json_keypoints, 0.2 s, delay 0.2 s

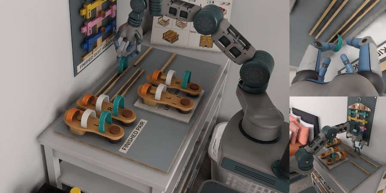R 722 -121 109, 26 3 -97, 96 8 26, 33, tips 0 -26 158, 48 0 158, 0 26 157, -48 0 158. Base. Camera 37 1078 876, 34 -73 -59, -88 -47 6
{"arm": {"points": [691.4, -124.0, 224.7, 696.5, -122.8, 101.9, 747.7, -118.7, 115.6], "thumb": [0.0, -26.1, 157.7], "index": [47.5, 0.0, 158.0], "middle": [0.0, 26.2, 157.4], "ring": [-47.8, 0.0, 157.7]}, "base": [0.0, 0.0, 0.000]}

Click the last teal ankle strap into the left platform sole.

{"arm": {"points": [690.9, -123.0, 206.8, 696.4, -122.7, 84.0, 747.7, -118.5, 97.9], "index": [47.6, 0.0, 157.9], "middle": [0.0, 26.4, 157.4]}}
